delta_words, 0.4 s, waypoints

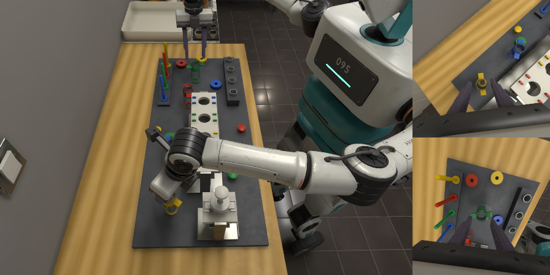R -32 635 904, 2 99 -15, 99 0 11, 54. L -89 638 319, -25 96 16, 55 0 84, 54. Base. Camera 777, 1 79 61, 100 -2 0

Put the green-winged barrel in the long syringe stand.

R left 2 down 8 tipaway 9 cw 1 tipleft 1 L right 1 down 1 near 1 tipaway 0 B499500500
